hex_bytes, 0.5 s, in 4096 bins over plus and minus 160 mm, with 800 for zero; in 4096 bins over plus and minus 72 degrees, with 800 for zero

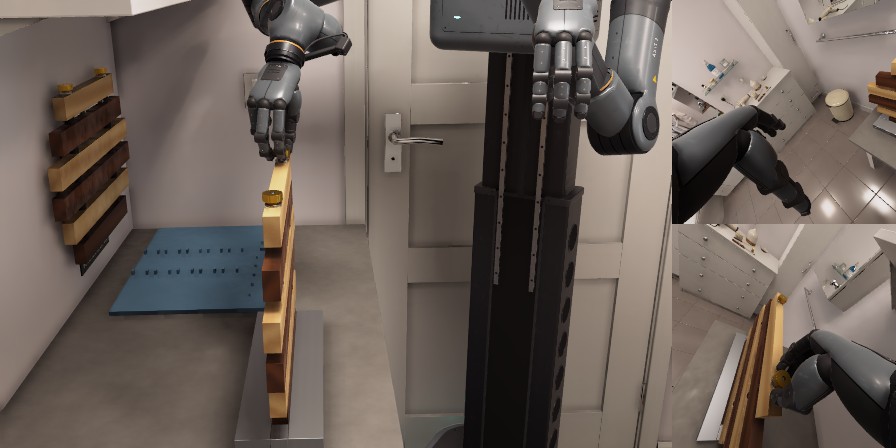R -91 274 1147, -1 100 1, -34 1 -94, 26, tips 17 25 123, 25 67 125, 6 68 124, -13 41 59. L 262 162 919, 0 100 0, 23 0 97, 96, tips 17 13 122, 29 -106 123, 6 -107 125, -18 -107 121. Camera 627, -1 33 94, 100 2 0

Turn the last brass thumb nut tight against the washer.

80180D7FE7FC805657F1C8068447EB8017E67F68007E27F78058007F07FD8008008008007FF000800800800800800800800800800800800800
